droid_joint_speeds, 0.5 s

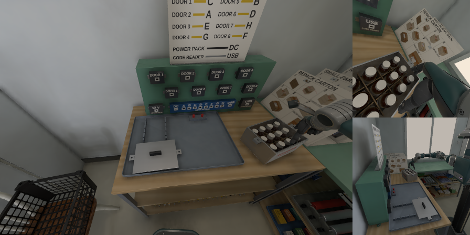R joints 91 89 -91 100 57 -71 62, 491 -533 153, -1 -1 -100, 70 -71 0, 96, tips 15 -11 123, 23 106 124, 6 101 126, -10 40 66, -21 39 59. Torso joints 673. Base. Camera 135 -3 579, 73 3 -69, 4 -100 0

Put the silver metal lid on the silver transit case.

[-0.01, 0.00, 0.01, 0.11, -0.01, -0.03, 0.04, 0.17, 0.000, 0.031, 0.001, 0.000, -0.022, 0.002, 0.000, -0.025, 0.000, 0.000, 0.000, 0.000, 0.000, 0.000, 0.000, 0.000, 0.000, 0.000, 0.000]
